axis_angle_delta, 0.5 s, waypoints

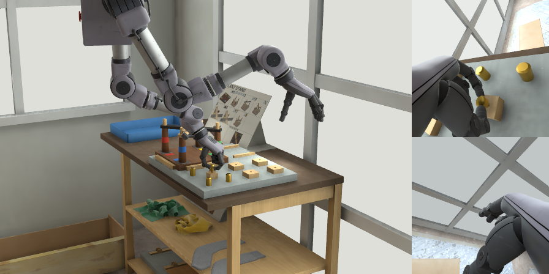R 586 -210 1235, 0 0 -100, 100 0 0, 96, tips 15 -12 123, 26 105 124, 5 106 125, -16 106 122, -40 102 103. L 385 279 909, 0 0 -100, -87 50 0, 6, tips 15 -30 108, 22 -58 110, 5 -44 69, -11 -40 61, -27 -38 56. Base. Camera -13 -2113 1716, 15 95 -27, 99 -15 0

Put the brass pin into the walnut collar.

right position: 0.0 0.0 0.0
left position: -1.1 5.5 7.9; rotation: 0.18 0.94 -0.29 0.1; gripper: 0.0; thumb: 0.1 -0.5 -0.2; index: 0.0 0.6 -0.2; middle: 0.0 0.0 -0.5; ring: 0.0 -0.1 -0.4; little: 0.0 -0.1 -0.3
base: 0.0 0.0 0.0
